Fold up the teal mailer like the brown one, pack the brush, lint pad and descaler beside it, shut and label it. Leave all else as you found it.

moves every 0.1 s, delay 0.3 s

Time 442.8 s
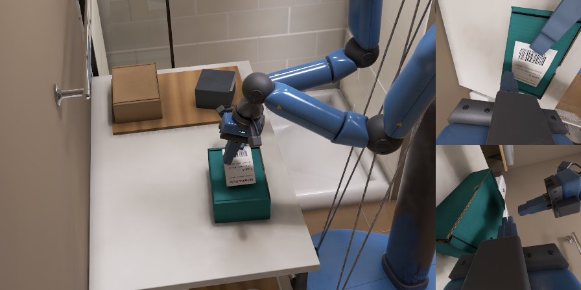C540 R506774567474516405496401485000e597742638 L499768550466594497594534507000e592738538

R499507502 L509519500
L509521500
R501501500 L509521500
L506521501
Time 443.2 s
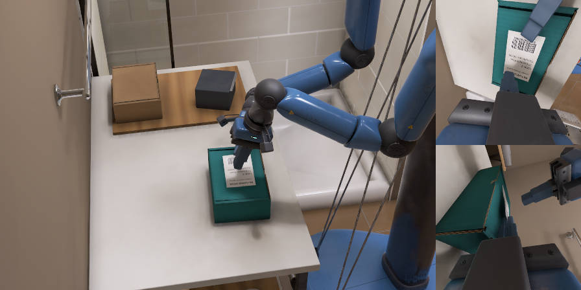C540 R506782570473510404498401490000e593742637 L505773550466594497594534507000e599740537

L502520501
L501515500
L500507500
hold
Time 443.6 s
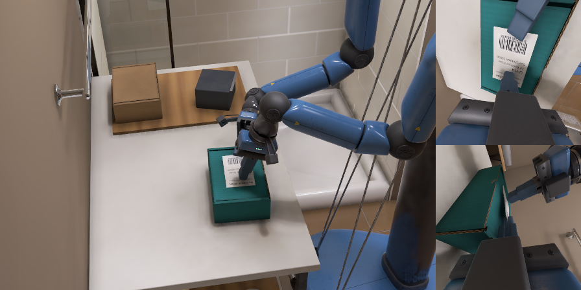C540 R506782570473510404498401490000e593742637 L508783550466594497594534507000e605741536

hold
R500498500500500499513
R500495500500500498526
R500493500
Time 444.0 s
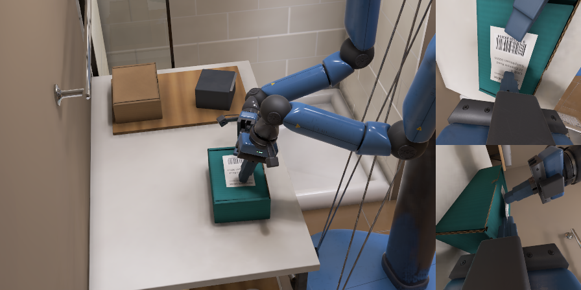C540 R506782570473510404499401490000e593742637 L508784550465594497593535507000e605741536

R500493501
R500495502
R500498504
R504499516
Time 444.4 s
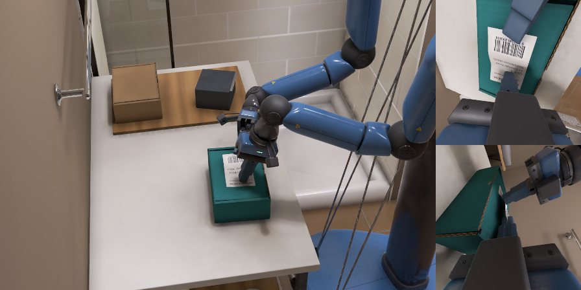C540 R506780569473510404498401490004e594742637 L508784550465594497593535507000e605741536

R507497530500500500504 L500504500
R504493534 L500496503
R500489533500500500504 L500488508
R497486532 L498488516
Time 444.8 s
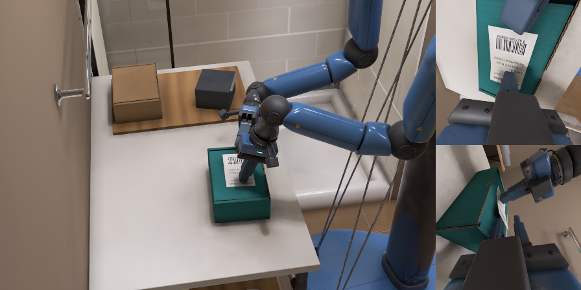C540 R507778575473510404498401490029e596742637 L508784550465594497593535507000e605741536

R498485531500500500503 L498495521
R498485530 L499508517
R498486530500500500504 L500516510
R498485531 L500513503
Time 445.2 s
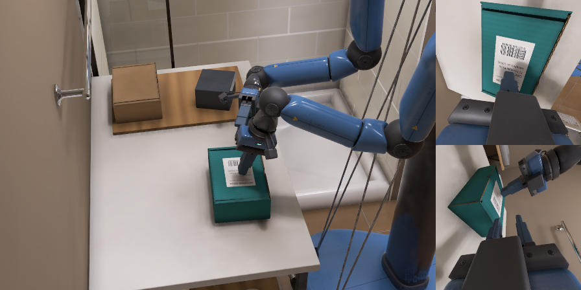C540 R507773589473510404498401490036e598742635 L507781555466594497594534507000e604741537

R498486529
R497492517
R498498505 L500504501
L500496502
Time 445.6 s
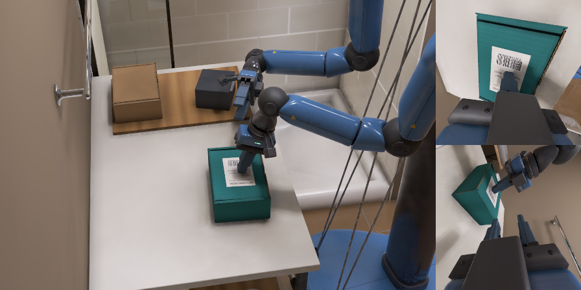C540 R507767603473510404498401490040e596742633 L507784559465594497593535507000e603741538

R499500500 L500488504
L499487511
L500492518
L500497520
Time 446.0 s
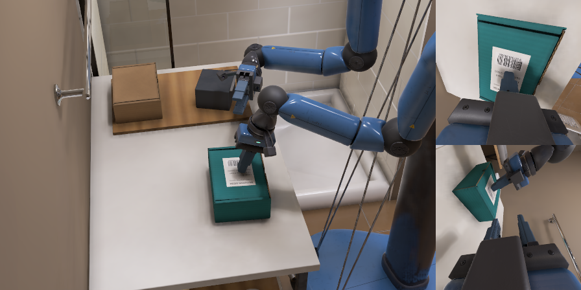C540 R506766606473511404497401490040e595742633 L507783560466594497594534507000e603741538

L499502517
L499512510
L500518503
L500513500
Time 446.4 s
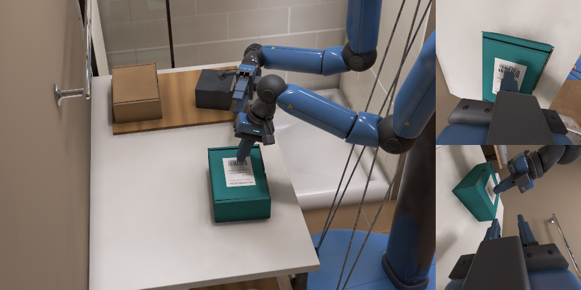C540 R506765606473510404497401490040e594742634 L507780566466594497594534507000e600740540

hold
hold
hold
hold
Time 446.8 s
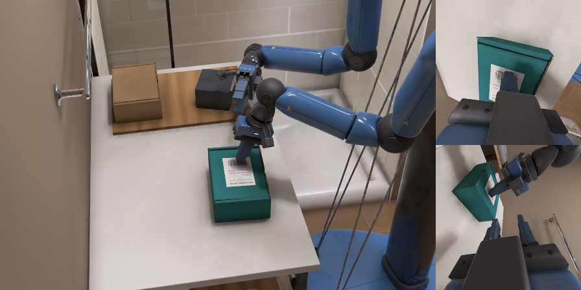C540 R506765606473510404498401490040e594742634 L506784569465594497593535507000e600740541

hold
R499500500
R498501500
hold
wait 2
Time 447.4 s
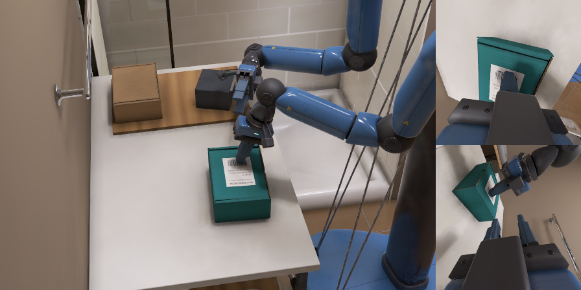C540 R506765606473510404498401490040e594742634 L506784569465594497593535507000e600740541

L502488492500500499507
L504471483500500499516
L506469472
L509477462500500500525
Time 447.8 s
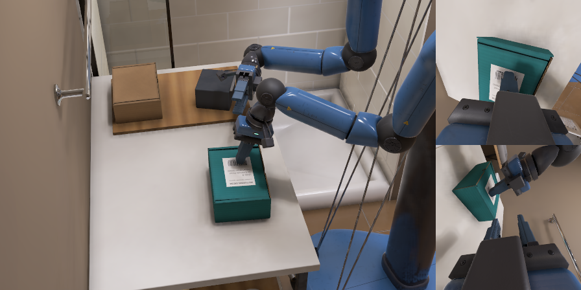C540 R506766606473510404498401490040e594742634 L506784569465594497593535507000e600740541

L510480457
L510481457500500500512
L509481458
L508483461
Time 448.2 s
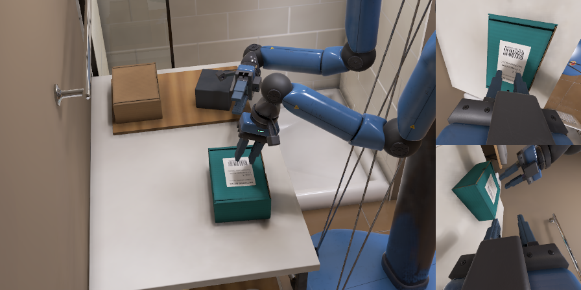C540 R505766606473510404497401490040e594742634 L510772555466594498594534507028e603741538

L505490476
hold
L500500500
hold
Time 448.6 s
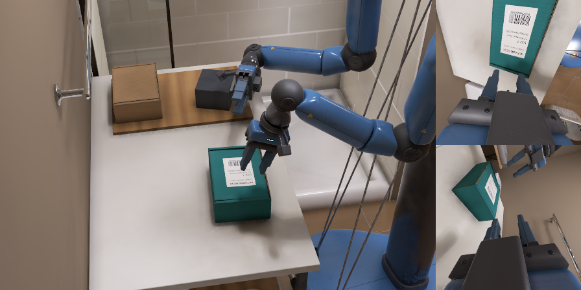C540 R506766606473510404497401490040e594742634 L514765538466594498594534507040e607742534

hold
hold
hold
L499500500
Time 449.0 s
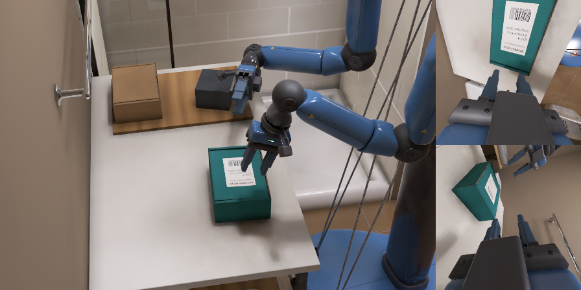C540 R505766606473510404497401490040e594742634 L514764537466594497594534507040e607742534

hold
hold
hold
hold
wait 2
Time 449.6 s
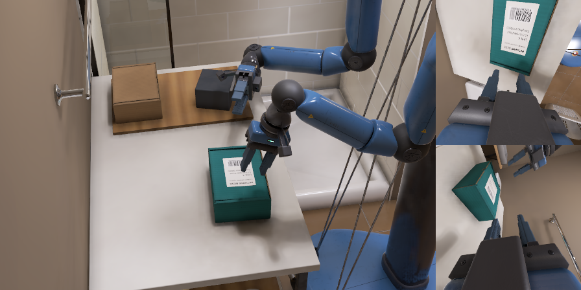C540 R505766606473510404497401490040e594742634 L514764537466594497594534507040e606742534

hold
hold
hold
hold
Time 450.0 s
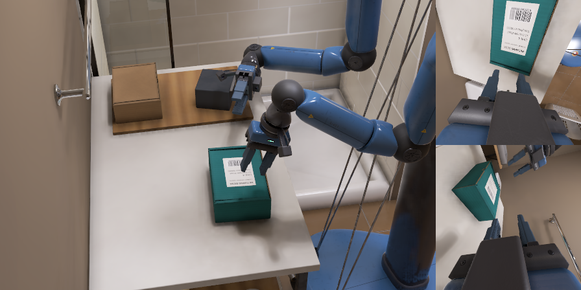C540 R505766606473510404497401490040e594742634 L514764537466594497594534507040e606742534

hold
hold
hold
hold
